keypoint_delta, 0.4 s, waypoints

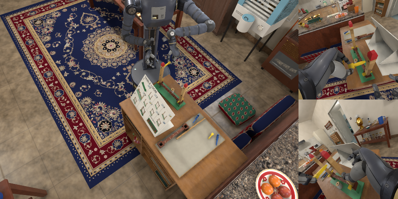R 102 1252 1062, 68 34 -65, -65 -12 -75, 31, tips 15 15 124, 15 79 125, 7 44 74, -10 40 66, -21 39 60. L 224 1212 1063, -28 93 -26, -69 -1 73, 6, tips 15 -32 124, 16 -61 125, 6 -44 65, -10 -42 58, -21 -40 53. Base. Camera 1499, 4 87 50, 100 -4 0

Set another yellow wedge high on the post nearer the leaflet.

R534536494496439470493447484t500500500i500500500m500500500r500500500l500500500 L500500499504499496496499505t501494499i501506499m500500500r500500500l500500500 B500500500
